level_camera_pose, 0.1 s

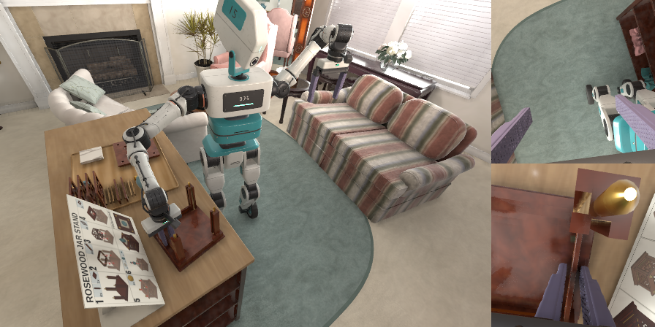R -259 855 470, -1 100 0, -72 -1 -69, 20. L 378 450 968, 0 100 0, -93 0 -36, 128. Base. Camera 1716, 4 67 74, 100 -6 0
R435714367499600500428499431020 L595612492500600500407500464128 B500500500

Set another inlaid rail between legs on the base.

R435709368
